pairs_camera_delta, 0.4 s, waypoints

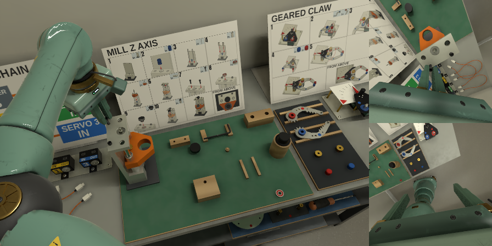R 518 -85 394, 7 58 81, 100 -6 -5, 110. L -195 -15 621, 7 56 82, -53 72 -45, 9. Base. Camera 737, -7 -57 -82

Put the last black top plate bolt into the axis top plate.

R: position x=+0 y=+0 z=+0 | L: position x=+1 y=+4 z=+5 grip=-8 | base forward=+0 left=+0 turn_left=+0.0
